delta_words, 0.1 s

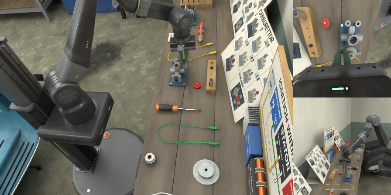R 34 815 841, 0 100 0, -100 0 7, 8. Base. Camera 1732, -14 78 61, 98 18 0

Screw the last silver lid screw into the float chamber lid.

R left 2 away 1 cw 17 open 15 B500500500
